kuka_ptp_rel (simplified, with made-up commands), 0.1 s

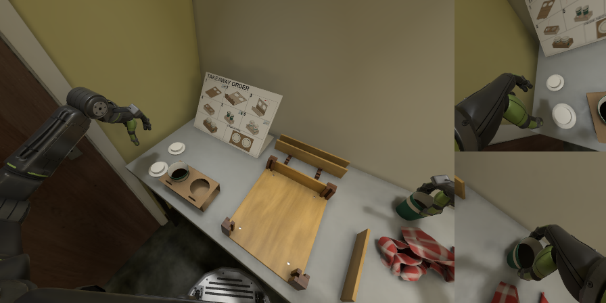R joints 65 93 -89 86 68 -34 41, 400 -636 884, -1 0 -100, 85 -52 -1, 69, tips 15 5 124, 24 88 125, 6 89 125, -10 40 59, -21 39 54. L joints 47 57 -32 95 56 -76 21, 553 369 990, 0 0 -100, -100 2 0, 73, tips 15 -3 125, 23 -91 126, 6 -91 126, -10 -40 66, -21 -39 60. Torso joints 443. Base. Camera 101 5 1411, 68 5 -74, 8 -100 0

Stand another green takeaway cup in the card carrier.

R: PTP_REL {A1 0.55, A2 0.56, A3 1.01, A4 0.53, A5 0.71, A6 -1.44, A7 -1.00}
R: GRIP(54.3)
L: GRIP(73.0)
